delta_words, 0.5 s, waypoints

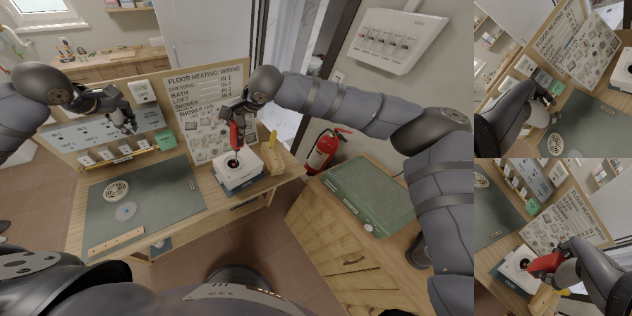R 3 353 421, 11 99 8, -64 1 77, 34, tips 27 23 124, 20 73 126, 3 71 126, -12 63 121, -27 65 109. L -337 331 394, 0 100 0, 0 0 -100, 6, tips 15 -32 124, 15 -62 125, 6 -44 74, -10 -40 66, -21 -39 59. Base. Head 8 50. Camera 717, 0 77 64, 100 0 0

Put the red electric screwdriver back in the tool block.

R right 108 down 2 away 58 tipnear 2 cw 5 tipleft 3 close 15t497531490i499479494m501490497r500497499l500500500 L right 1 tipaway 0 open 1t500500500i500500500r500500500l500500500 B500500500
